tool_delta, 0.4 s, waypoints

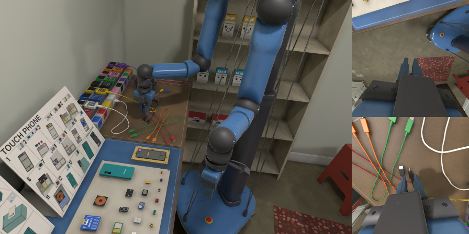R -104 738 1136, 0 100 0, -96 0 29, 21. L 168 679 585, 0 100 0, 50 0 87, 13. Base. Camera 792, 4 55 83, 100 -8 0

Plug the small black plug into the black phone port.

R486500537500500499496 L500500500 B500500500
